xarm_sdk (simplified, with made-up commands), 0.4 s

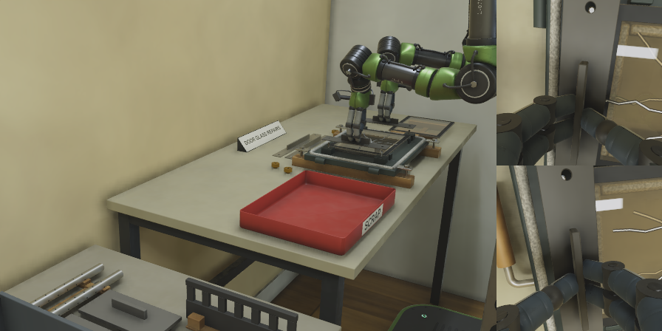R 369 -152 118, 0 11 -99, 0 99 11, 0, tips 0 -8 144, 12 9 146, -12 9 146. L 368 142 117, 0 11 -99, 0 -99 -11, 0, tips 0 8 144, 12 -9 146, -12 -9 146. Base. Camera -195 1729 578, 48 -81 -32, -86 -51 2
right.set_servo_cartesian([369.5, -151.6, 117.5, 173.6, 0.0, -180.0])
right.set_gripper_position(0)
right.move_thumb(0.0, -7.6, 143.9)
right.move_index(11.5, 8.6, 146.1)
right.move_middle(-11.5, 8.6, 146.3)
left.set_servo_cartesian([367.6, 141.9, 116.8, -173.7, -0.1, -0.1])
left.set_gripper_position(0)
left.move_thumb(0.0, 7.7, 143.9)
left.move_index(11.5, -8.7, 145.9)
left.move_middle(-11.5, -8.6, 145.8)
base.move(0.0, 0.0, 0.0)

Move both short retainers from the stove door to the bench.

right.set_servo_cartesian([369.5, -152.3, 121.3, 173.7, 0.0, -180.0])
right.move_thumb(0.0, 22.4, 123.4)
right.move_index(11.5, -17.4, 131.2)
right.move_middle(-11.5, -19.3, 130.4)
left.set_servo_cartesian([367.4, 141.8, 120.7, -173.6, 0.0, -0.1])
left.move_thumb(0.0, -22.3, 123.9)
left.move_index(11.5, 17.9, 131.1)
left.move_middle(-11.5, 17.4, 130.8)
base.move(0.2, -0.2, 0.0)
